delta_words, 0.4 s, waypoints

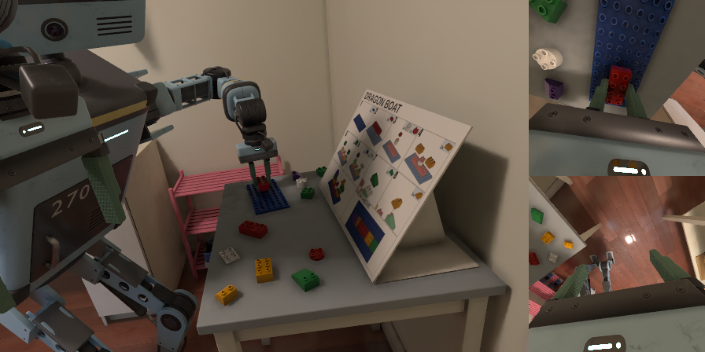R -201 142 238, 0 100 0, -32 0 -95, 110. L -64 384 881, -1 100 0, -98 -1 -20, 30. Base. Camera 423, -6 39 92, 99 15 0

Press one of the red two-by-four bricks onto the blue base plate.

L right 1 down 5 cw 1 close 14 B500500500
